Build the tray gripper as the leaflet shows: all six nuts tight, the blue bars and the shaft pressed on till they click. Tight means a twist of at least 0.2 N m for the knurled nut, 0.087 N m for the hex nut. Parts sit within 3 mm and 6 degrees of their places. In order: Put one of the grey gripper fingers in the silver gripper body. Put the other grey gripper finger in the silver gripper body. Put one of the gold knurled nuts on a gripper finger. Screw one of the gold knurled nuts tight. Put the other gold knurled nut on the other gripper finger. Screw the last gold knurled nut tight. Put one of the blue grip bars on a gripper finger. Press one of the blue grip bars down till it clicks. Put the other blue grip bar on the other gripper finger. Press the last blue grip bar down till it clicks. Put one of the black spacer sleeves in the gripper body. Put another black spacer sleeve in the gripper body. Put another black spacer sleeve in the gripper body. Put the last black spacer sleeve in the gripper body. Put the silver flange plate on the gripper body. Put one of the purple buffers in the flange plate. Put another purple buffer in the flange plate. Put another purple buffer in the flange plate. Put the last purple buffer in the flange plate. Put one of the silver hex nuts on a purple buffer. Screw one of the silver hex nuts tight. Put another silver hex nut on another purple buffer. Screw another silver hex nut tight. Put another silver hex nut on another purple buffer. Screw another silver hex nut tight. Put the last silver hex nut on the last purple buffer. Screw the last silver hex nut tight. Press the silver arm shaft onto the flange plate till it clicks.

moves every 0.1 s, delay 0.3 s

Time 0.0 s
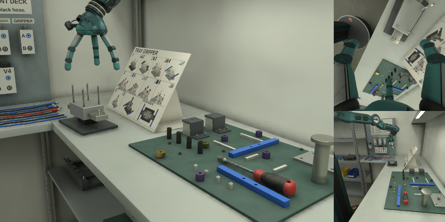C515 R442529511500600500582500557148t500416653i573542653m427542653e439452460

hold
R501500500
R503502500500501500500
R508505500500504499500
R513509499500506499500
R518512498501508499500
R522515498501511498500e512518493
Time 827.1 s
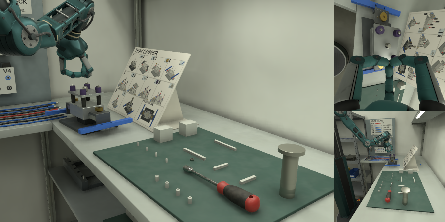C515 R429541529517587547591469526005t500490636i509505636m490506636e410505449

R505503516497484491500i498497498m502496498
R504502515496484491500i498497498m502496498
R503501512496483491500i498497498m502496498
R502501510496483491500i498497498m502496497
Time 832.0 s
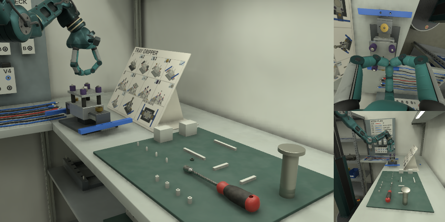C515 R429540528498600499403498475005t500490636i509505636m490506636e401498461

R501499496500480499500i498496498m503496497
R500499496500480499500i498496498m503496497
R500500496501480499500i498496498m503496497
R500500496501481500500i498496498m503496497
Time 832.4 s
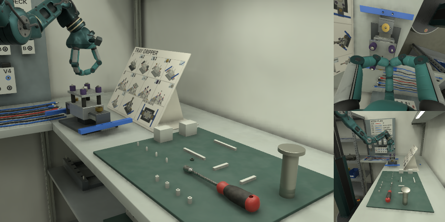C515 R429540528498600500407498464005t500490636i509505636m490506636e401499459

R500501496501481500500i498496498m503496497
R500504496500482500500i498496498m503496497
R500510497500486500500i498496498m503496497
R499513499500491500500i498496498m503496497
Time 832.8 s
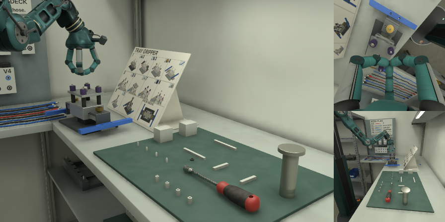C515 R429540526500600500421500439005t500490636i509505636m490506636e401503454

R499509499i498496498m503496497
R500503500i498496498m503496497
Ri498496498m503496497
Ri498496498m503496497
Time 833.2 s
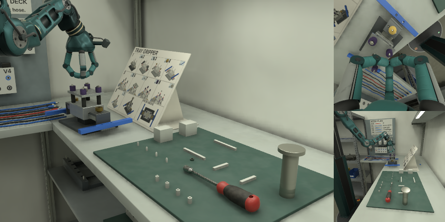C515 R429543525500600500435500424005t500490636i509505636m490506636e402505451

R500502500i498496498m503496497
R500508500i498496498m503496497
R500513500i498496498m503496497
R500514500i498496498m503496497
R500512500i498496498m503496497
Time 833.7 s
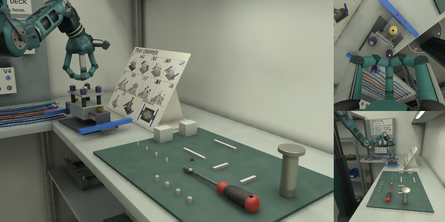C515 R429544525500600500436500424005t500490636i509505636m490506636e402506450

R500509500i498496498m503496497
R500506500i498496497m503496496
Rt500503498i496497497m503498498
R499502500t500503499m501499500
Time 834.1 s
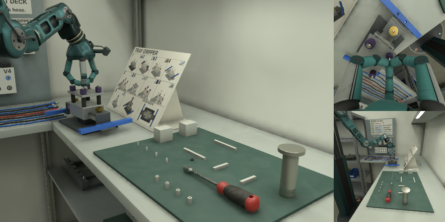C515 R429550525500600500435500424005t500490636i509505636m490506636e402506449

hold
hold
R499502500500521501500t500503498i495497497m502499499
R499502500500542501500t500504497i493496496m503498498
R499502501500553500500
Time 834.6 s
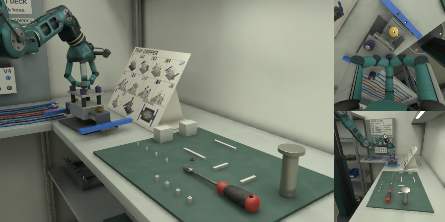C515 R429551525500600500435500424002t500490636i509505636m494504634e402507449

R499502501499555500500t500505497m504498498
R499502501499555500500
R499502502499555500500
R499502502499555500500
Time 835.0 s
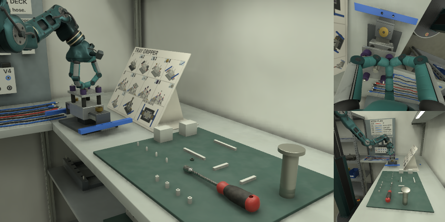C515 R429551525499600501405500470002t500490636i509505636m494503633e400503454

R499502502500554500500
R500502502499550500500
R500502502499545500500
R500502502499535500500
